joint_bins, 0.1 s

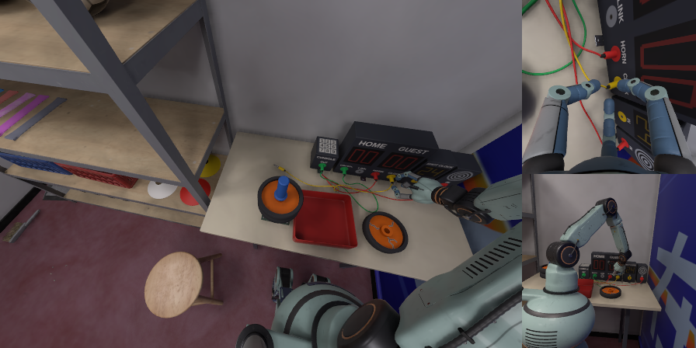R joints 42 38 111 90 39 -88, 478 -267 874, 63 20 -75, 68 -61 41, 29, tips 0 -23 147, 20 11 147, -19 11 147. Torso joints 272. Base. Camera 39 223 1506, 51 10 -86, 20 -98 0

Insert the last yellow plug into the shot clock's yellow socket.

120 125 134 128 128 128 52 128 128 128 128 128 128 128 128 128 128 128 128 128
